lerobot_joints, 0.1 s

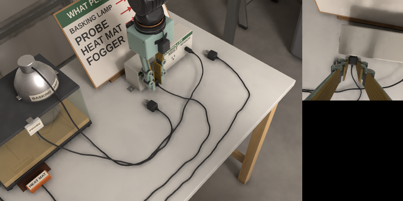R joints 5 52 94 0 35 -5, 865 -69 56, -1 0 -100, 1 -100 0, 26. Torso joints 163. Camera 299 455 943, 46 -41 -79, -71 -70 -6
{"j1.pos": 4.7, "j2.pos": 51.9, "j3.pos": 93.7, "j4.pos": -0.1, "j5.pos": 35.0, "j6.pos": -5.3, "grip.pos": 15, "t1.pos": 163.2}

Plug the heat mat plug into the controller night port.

{"j1.pos": 4.6, "j2.pos": 52.4, "j3.pos": 92.4, "j4.pos": -0.3, "j5.pos": 34.8, "j6.pos": -4.5, "grip.pos": 7, "t1.pos": 163.1}
